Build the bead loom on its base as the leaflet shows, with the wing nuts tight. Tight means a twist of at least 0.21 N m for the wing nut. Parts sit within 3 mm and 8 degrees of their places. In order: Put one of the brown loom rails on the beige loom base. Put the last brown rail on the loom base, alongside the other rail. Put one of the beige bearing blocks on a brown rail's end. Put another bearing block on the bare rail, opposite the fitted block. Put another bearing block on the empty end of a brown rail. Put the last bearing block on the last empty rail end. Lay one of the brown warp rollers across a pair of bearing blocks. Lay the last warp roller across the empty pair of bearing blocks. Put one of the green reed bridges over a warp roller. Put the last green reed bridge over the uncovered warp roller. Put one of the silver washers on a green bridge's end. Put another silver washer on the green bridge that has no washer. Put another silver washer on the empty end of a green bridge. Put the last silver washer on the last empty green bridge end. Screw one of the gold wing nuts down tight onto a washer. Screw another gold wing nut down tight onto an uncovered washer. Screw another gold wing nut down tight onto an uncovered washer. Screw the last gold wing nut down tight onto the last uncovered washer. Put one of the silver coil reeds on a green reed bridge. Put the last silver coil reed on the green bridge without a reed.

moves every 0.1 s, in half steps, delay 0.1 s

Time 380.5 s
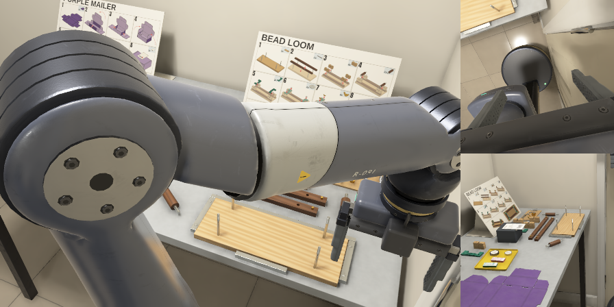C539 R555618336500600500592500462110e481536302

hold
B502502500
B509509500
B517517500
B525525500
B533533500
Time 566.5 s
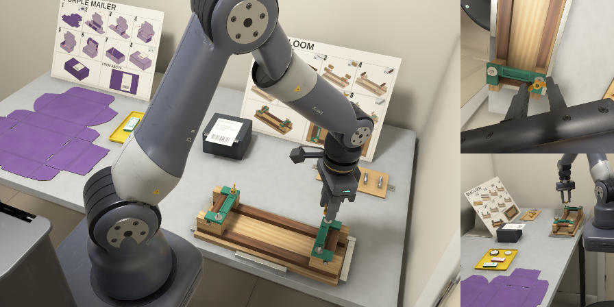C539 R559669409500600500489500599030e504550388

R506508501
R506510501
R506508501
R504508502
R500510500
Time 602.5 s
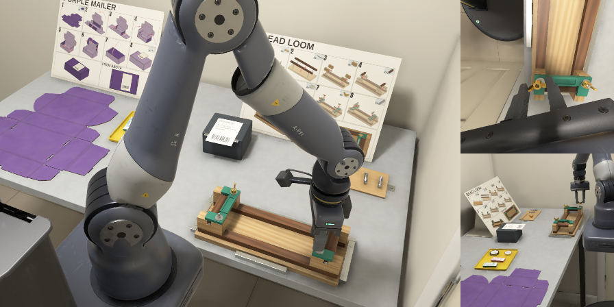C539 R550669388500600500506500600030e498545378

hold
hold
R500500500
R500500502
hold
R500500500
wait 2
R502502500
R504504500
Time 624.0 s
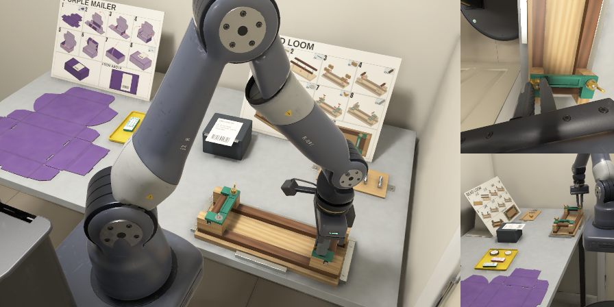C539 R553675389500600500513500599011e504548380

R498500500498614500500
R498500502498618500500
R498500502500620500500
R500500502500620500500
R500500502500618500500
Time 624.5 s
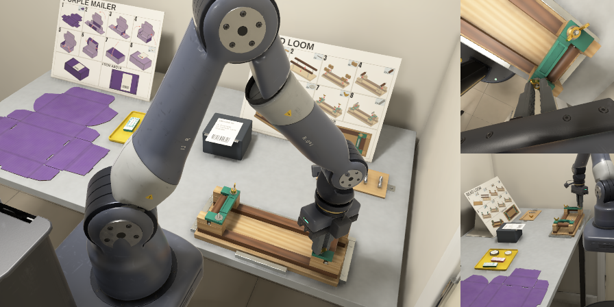C539 R553675388500600500593500536011e504548379

R500500502500618500500
R500500502498622500500
R502500502498620500500
R502500502500620498500
R502500502500618498500
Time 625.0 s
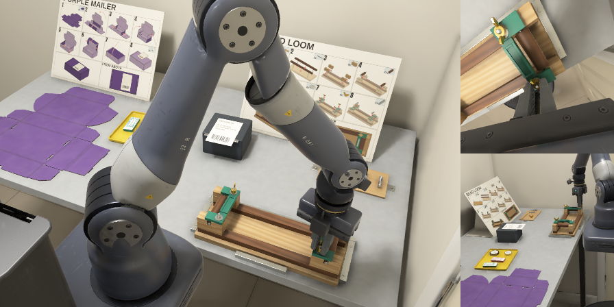C539 R552676389499600500573501431011e504548380

R502500500500620498500
R504500500500620498500
R504500500498620498500
R504500500498618498500
R504500498498618498500
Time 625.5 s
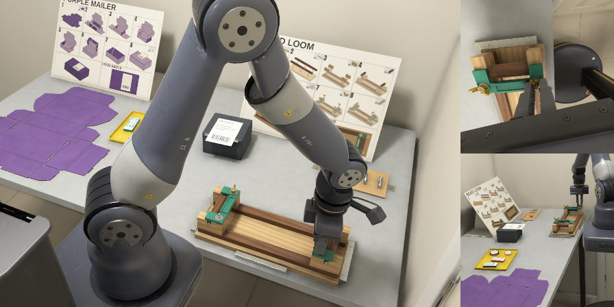C539 R552676389499600500470500405011e504548380

R504500498498618498500
R504500498498618498500
R502500498498620498500
R502500496498620498500
R502500496498618498500
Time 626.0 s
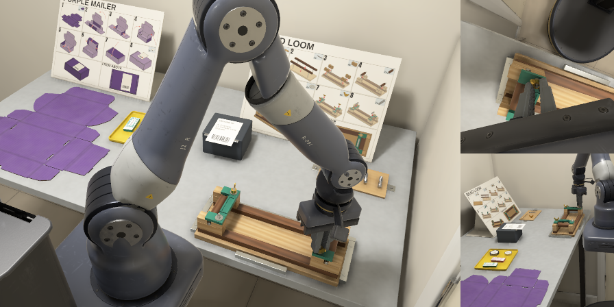C539 R553676389500600501401500486011e504548380

R500500496498620500500
R500500496498618500500
R500500496498618500500
R500500496498610500500
R498498496498570500500
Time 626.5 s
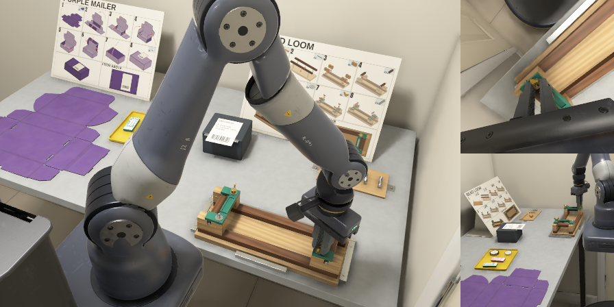C539 R553676389500600501443499582011e504548380

R498498496498526500500
hold
hold
R500498500500450500528
R500498500500400500500
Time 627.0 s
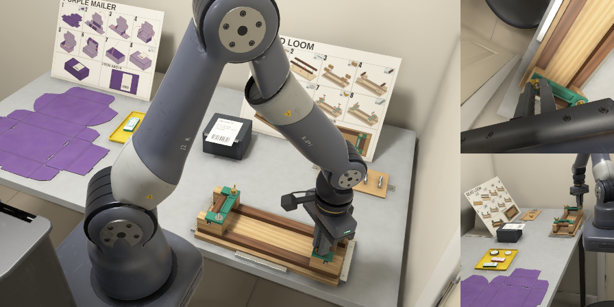C539 R553676389500600500449500586015e504548379

R500500498500382500500
R498500500500382502500
R498500500500382502500
R500500500500380500500
R500500500500380500500
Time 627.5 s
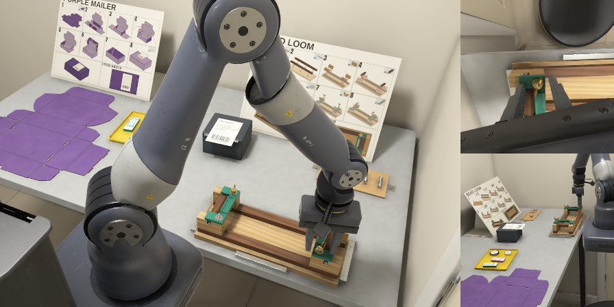C539 R553676389500600500400500502039e504548380

R498498500500382500500
R498498500502382500500
R500500500502382500500
R500500498500382500500
R500500500500382500500
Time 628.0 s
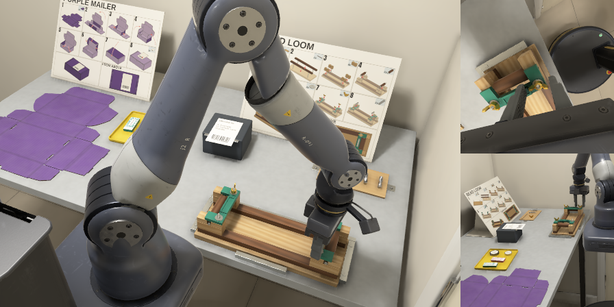C539 R553676389500600500455500411039e504548380

R498500500500384502500
R498500500500384502500
R500498500500382500500
R500498500500380500500
R498500500500382500500
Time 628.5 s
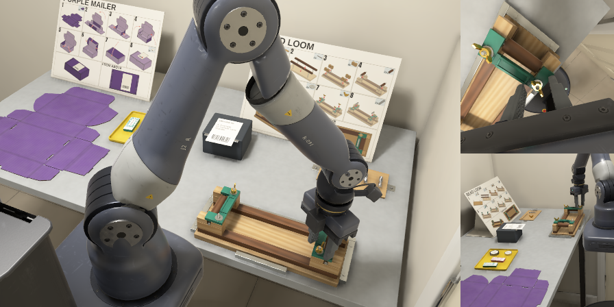C539 R553676389500600500561500420039e504548380

R500500500502382500500
R500500498502382500500
R500498498500384500500
R498498500500382500500
R498500500500382500500
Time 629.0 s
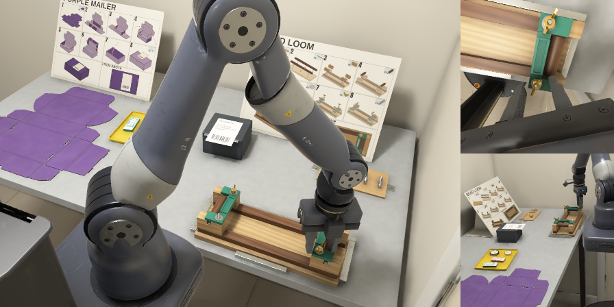C539 R553676389500600500598500520039e504548379

R500500500500382500500
R500500500500380500500
R500500500500382500500
R498500500500390500461
R498498500500432500500
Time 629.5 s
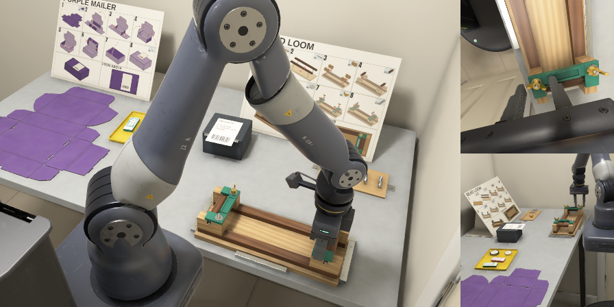C539 R553676389500600500525500597039e504548380

R500498500500476500500
hold
hold
hold
R498500500500510500500
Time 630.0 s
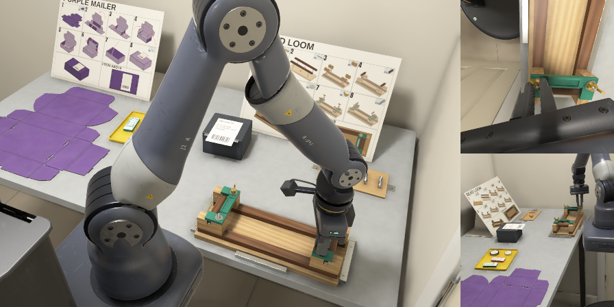C539 R553676389500600500505500600011e504548380

R498500500500550500500
R498500500500594500500
R498500500500614500500
R498500500500620500500
R500500502500618500500
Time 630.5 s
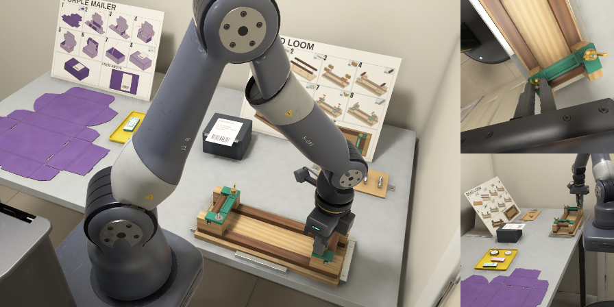C539 R553676388500600500569500573011e504548380

R500500502500618498500
R500500502500620498500
R500500502500620500500
R500500502500620500500
R502500502500620500500
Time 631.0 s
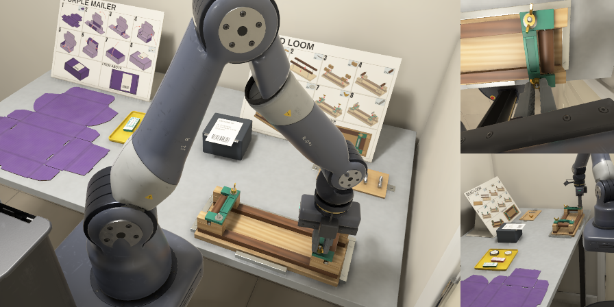C539 R553676389500600500595500470011e504548380

R502500502500620498500
R502500502500614498500
R502500502500586498500
R500500500500474500500
R500500500500444500500
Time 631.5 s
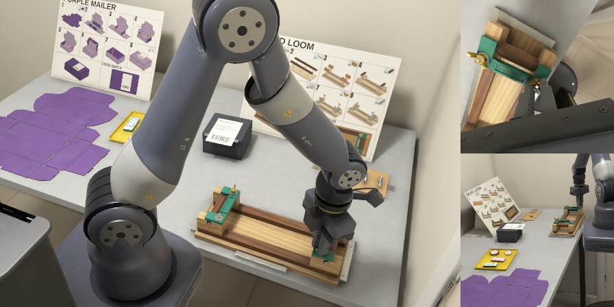C539 R552676389500600500540500408012e504548380

hold
hold
hold
R500500500500514500500
R500500500500528500500
R500500500500532498500
